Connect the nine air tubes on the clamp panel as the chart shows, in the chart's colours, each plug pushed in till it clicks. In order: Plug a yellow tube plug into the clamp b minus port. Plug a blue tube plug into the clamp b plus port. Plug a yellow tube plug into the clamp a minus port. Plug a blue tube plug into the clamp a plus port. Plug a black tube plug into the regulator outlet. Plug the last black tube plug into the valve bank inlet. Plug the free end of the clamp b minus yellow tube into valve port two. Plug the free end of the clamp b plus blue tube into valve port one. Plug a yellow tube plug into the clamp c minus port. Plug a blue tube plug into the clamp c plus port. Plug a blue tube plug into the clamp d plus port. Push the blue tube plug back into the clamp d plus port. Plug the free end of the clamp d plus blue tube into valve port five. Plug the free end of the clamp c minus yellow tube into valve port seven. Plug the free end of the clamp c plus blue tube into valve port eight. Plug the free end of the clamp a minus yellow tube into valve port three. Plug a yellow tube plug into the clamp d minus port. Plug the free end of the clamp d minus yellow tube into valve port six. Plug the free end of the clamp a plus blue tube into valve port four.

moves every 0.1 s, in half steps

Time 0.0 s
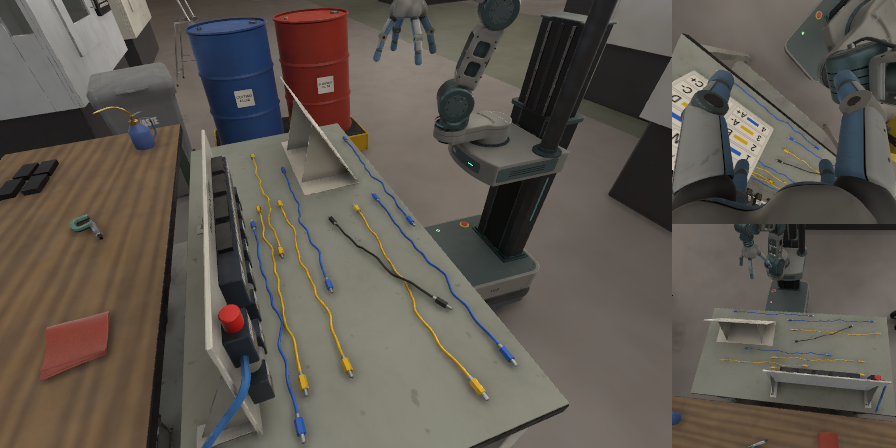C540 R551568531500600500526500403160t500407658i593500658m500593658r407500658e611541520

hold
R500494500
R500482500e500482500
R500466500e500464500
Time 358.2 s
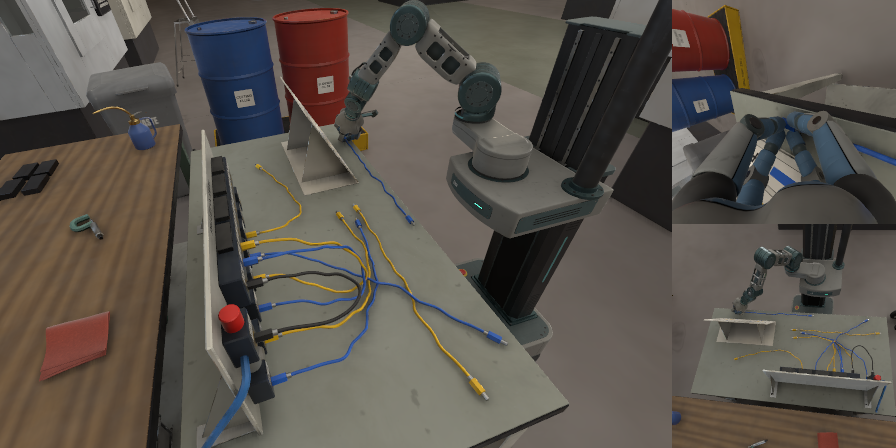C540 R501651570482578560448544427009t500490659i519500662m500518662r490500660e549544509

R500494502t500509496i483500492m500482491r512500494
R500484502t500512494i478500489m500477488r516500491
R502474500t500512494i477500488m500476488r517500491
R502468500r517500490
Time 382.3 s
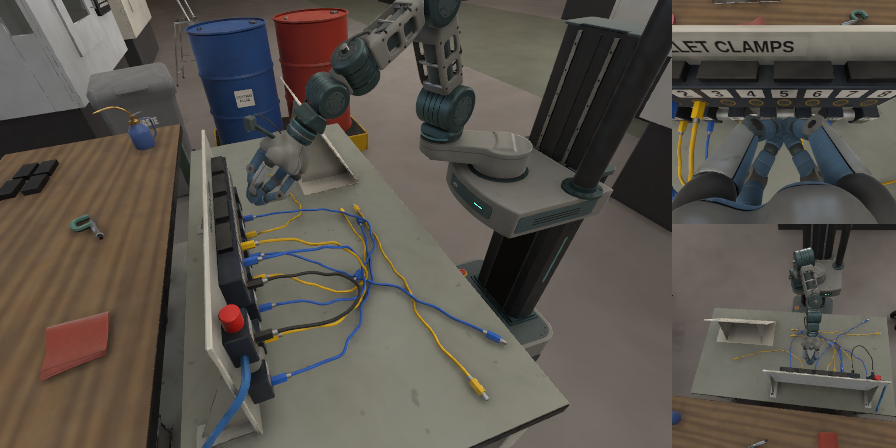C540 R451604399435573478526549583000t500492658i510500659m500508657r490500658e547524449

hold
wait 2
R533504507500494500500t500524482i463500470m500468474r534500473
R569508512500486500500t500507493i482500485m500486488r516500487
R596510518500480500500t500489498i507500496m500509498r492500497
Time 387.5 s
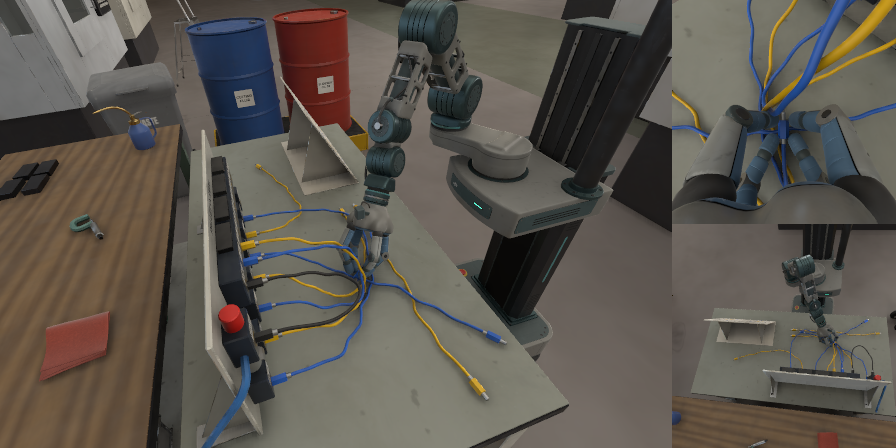C540 R506649383472578444461544581023t500479658i522500657m500521657r478500657e547537449

Rt500505500m500496500r504500500
R500502500t500504500i496500500m500501500r499500500
R500502498t500504500i496500500m500501500r499500500
Rt500505500i496500501
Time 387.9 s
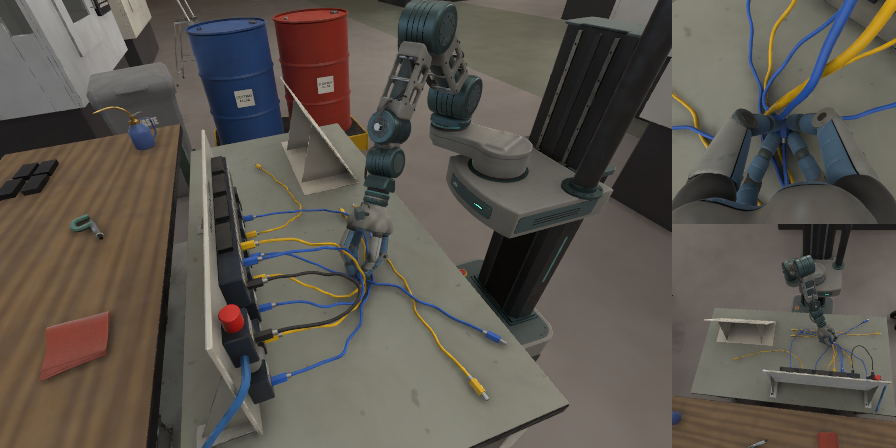C540 R506649383472578444461544581016t500485657i517500657m500520658r479500658e547537448

Rt500505500i496500500
Rt500505500i495500500
R500498500t500505500i495500500
Rt500505500i495500500
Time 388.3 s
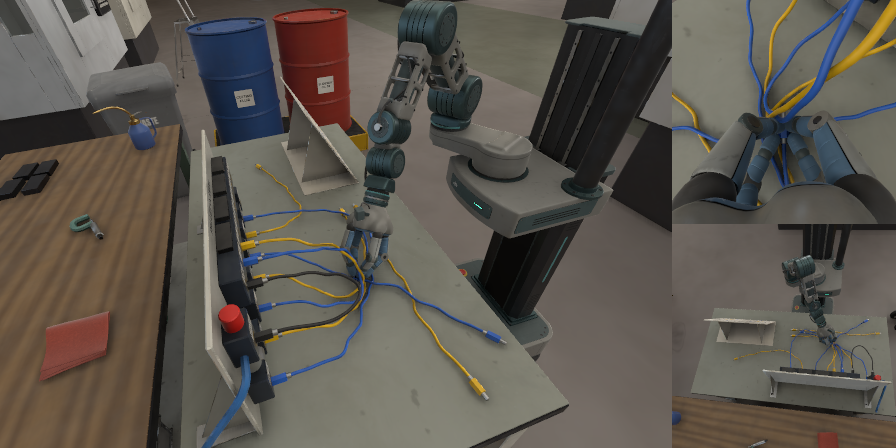C540 R506649382472578444461544581011t500490658i513500658m500520658r479500658e547537448

R500496502t500506500i494500500
R502496502t500507499i492500499
R503492505t500507498i491500498
R504490509i489500498
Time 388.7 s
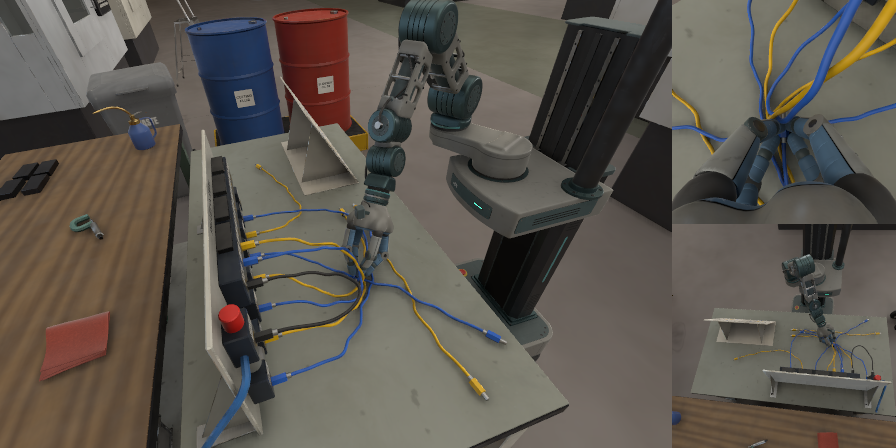C540 R506648383472578444461544581009t500492660i512500661m500520658r479500658e548536449

R505484513t500508496i489500494m500494498r506500498
R509478516t500512494i484500491m500490496r510500496
R510474519t500514492i481500488m500487494r513500494
R512474521
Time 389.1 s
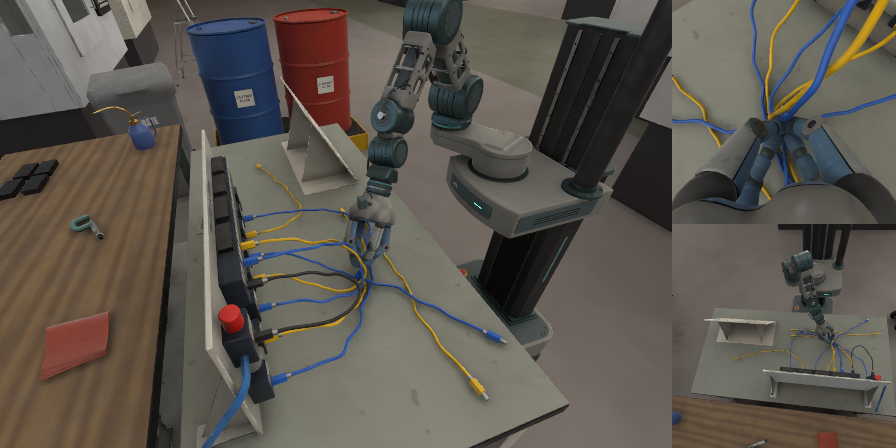C540 R508644386472578444461544581000t500493660i511500660m500512654r486500655e551533453

R507484514t500513493
Rt500513493m500496498r506500497
Rt500510493
hold
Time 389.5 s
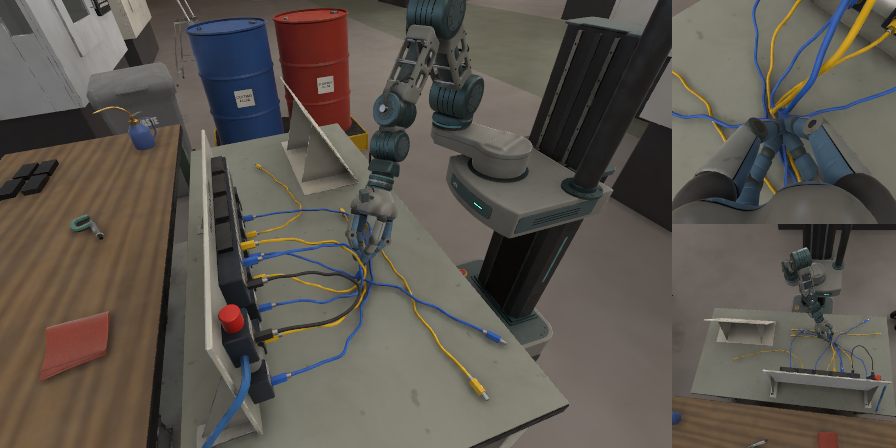C540 R509642388472578444461544581000t500493659i511500660m500510653r487500655e552531455

Rt500510493
Rt500508495i484500491m500498499r505500498
Rt500498497i496500494m500504501r499500500
Rt500486500i508500497m500511503r492500502
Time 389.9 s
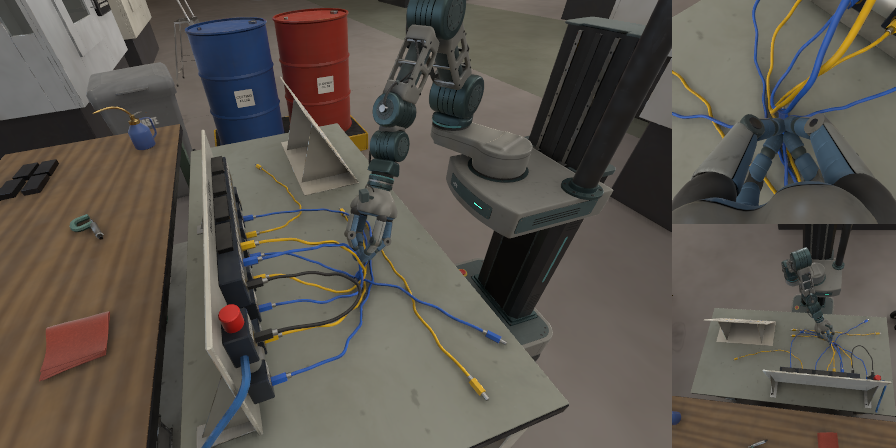C540 R509642388472578444461544581003t500491657i512500658m500512654r486500655e552531455

Rt500487499i512500498m500513504r490500503
Rt500488501i511500500
Rt500494500
hold
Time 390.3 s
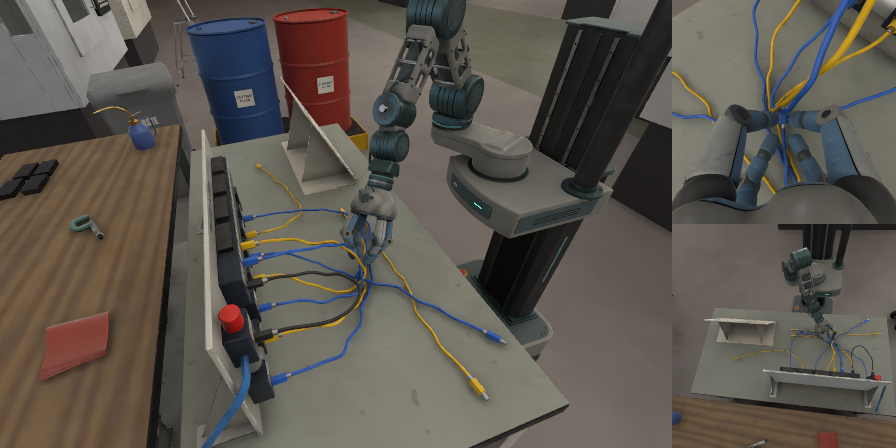C540 R509642388472578444461544581028t500476658i523500658m500523657r477500657e552531455

hold
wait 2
R496514491500498500500
R492526480500496500500
R490530478500496500500e480526477
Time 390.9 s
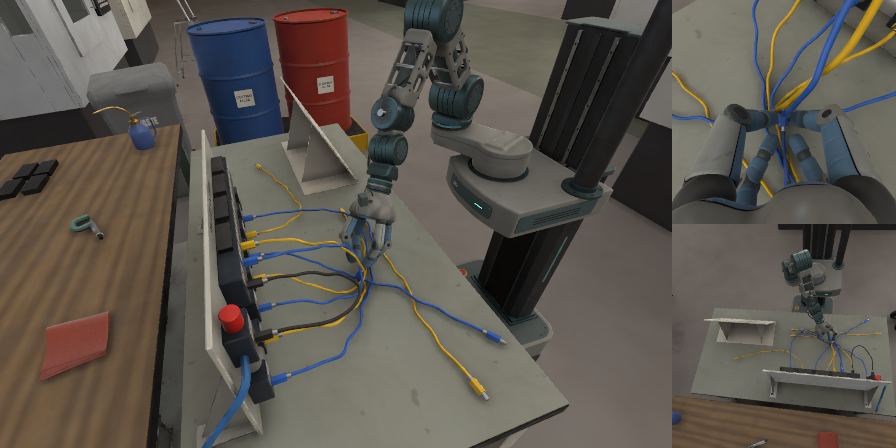C540 R508645386473578443460544580029t500476657i524500658m500524657r477500658e550533453

R492526482
R495520487
R495516487
R498512491
